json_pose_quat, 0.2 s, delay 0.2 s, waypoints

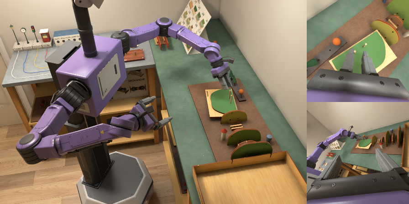R 479 -212 1225, 32 90 -31, 81 -42 -40, 94. L 648 326 968, 52 -24 -82, -38 -92 3, 24. Base. Camera 832 -1015 2053, -32 67 -67, 92 38 -6
{"right": {"position": [0.479, -0.212, 1.225], "rotation": [0.436, -0.745, -0.312, -0.396], "gripper": 0.094}, "left": {"position": [0.648, 0.326, 0.968], "rotation": [0.072, 0.935, -0.182, 0.294], "gripper": 0.024}, "base": [0.000, 0.000, 0.000]}

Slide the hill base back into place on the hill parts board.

{"right": {"position": [0.480, -0.211, 1.225]}, "left": {"position": [0.648, 0.341, 0.952], "rotation": [0.114, 0.904, -0.296, 0.285]}, "base": [0.000, 0.000, -0.001]}
